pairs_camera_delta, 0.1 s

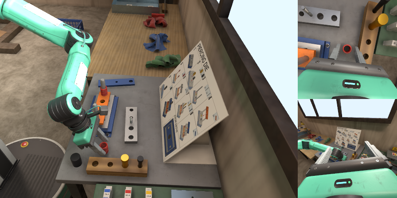R -324 12 340, 82 -23 52, 55 51 -66, 110. L -163 166 733, 40 67 62, -2 69 -73, 46. Camera 671, 5 -72 -69

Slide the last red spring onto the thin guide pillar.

R: position x=+0 y=+0 z=+0 rotation rx=-0.1 ry=+0.0 rz=+0.0 | L: position x=+0 y=+4 z=+5 rotation rx=-0.1 ry=+0.0 rz=-0.1
